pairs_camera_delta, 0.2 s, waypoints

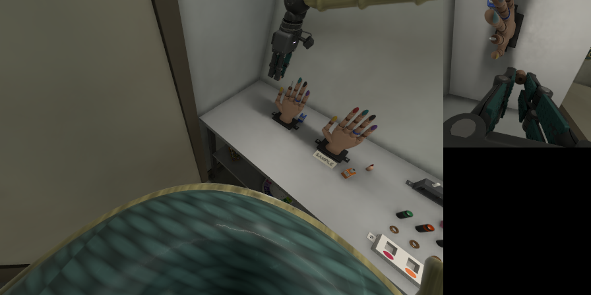R 220 -299 639, 0 56 83, -74 55 -38, 16. Camera 1366, 0 -56 -83

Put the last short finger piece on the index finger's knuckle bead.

position x=+44 y=-16 z=-12 rotation rx=+0.0 ry=+0.2 rz=-0.1 grip=-16
